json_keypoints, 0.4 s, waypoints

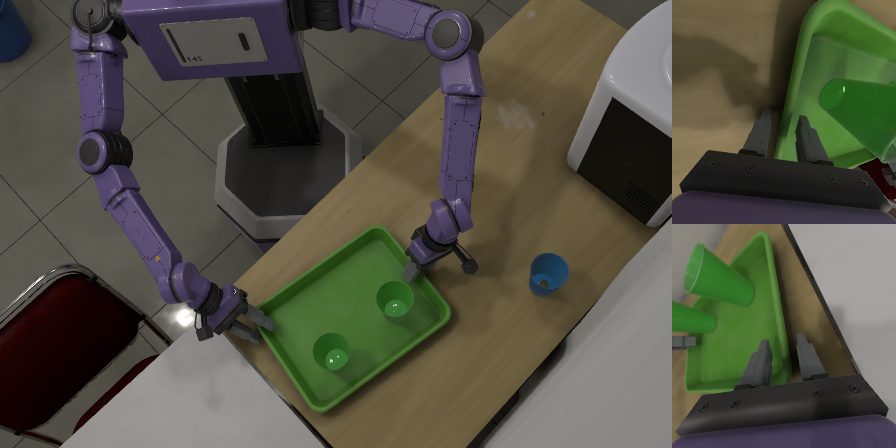R 689 68 31, 32 66 -68, 50 -73 -48, 36. L 566 404 23, 23 -33 -91, 52 -75 41, 36. Camera 1024 389 1432, -38 -11 -92, 0 99 -11
{"right": {"points": [650.8, -12.1, 112.0, 674.9, 87.9, 44.1, 702.8, 47.2, 17.3]}, "left": {"points": [538.1, 444.1, 132.2, 581.0, 383.3, 34.0, 551.6, 425.1, 11.2]}}

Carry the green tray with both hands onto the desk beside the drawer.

{"right": {"points": [634.5, -46.0, 152.6, 658.6, 54.0, 84.7, 687.1, 13.5, 58.3]}, "left": {"points": [525.9, 460.6, 186.8, 568.8, 399.7, 88.7, 539.5, 441.5, 65.9]}}
